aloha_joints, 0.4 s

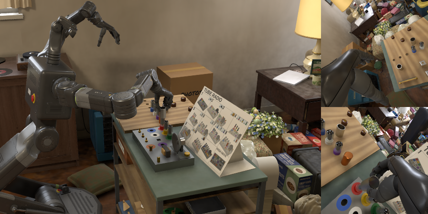R joints 109 66 -91 113 73 -65 41, 535 -266 158, -1 2 -100, 98 20 0, 26, tips 15 26 124, 23 67 125, 5 67 125, -10 43 56, -22 42 51. L joints 139 49 -77 111 95 -103 62, 434 192 404, 0 0 -100, -100 0 0, 96, tips 15 12 123, 21 -106 124, 4 -106 125, -13 -107 122, -28 -104 102. Torso joints 161. Base. Camera -415 -1997 1006, 44 81 -39, 88 -47 1
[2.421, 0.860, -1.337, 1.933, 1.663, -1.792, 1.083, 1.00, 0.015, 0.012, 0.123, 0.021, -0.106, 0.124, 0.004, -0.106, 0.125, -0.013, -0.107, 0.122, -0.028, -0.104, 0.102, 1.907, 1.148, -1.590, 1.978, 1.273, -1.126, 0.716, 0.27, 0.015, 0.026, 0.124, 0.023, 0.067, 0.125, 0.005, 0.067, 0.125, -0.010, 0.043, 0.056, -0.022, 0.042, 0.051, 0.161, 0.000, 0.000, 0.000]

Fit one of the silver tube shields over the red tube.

[2.422, 0.860, -1.337, 1.933, 1.663, -1.792, 1.084, 1.00, 0.015, 0.012, 0.123, 0.021, -0.106, 0.124, 0.004, -0.106, 0.125, -0.013, -0.107, 0.122, -0.028, -0.104, 0.102, 1.883, 1.153, -1.597, 1.983, 1.248, -1.106, 0.725, 0.12, 0.018, 0.054, 0.114, 0.021, 0.050, 0.120, 0.005, 0.054, 0.119, -0.010, 0.042, 0.056, -0.021, 0.041, 0.052, 0.161, 0.000, 0.000, 0.001]
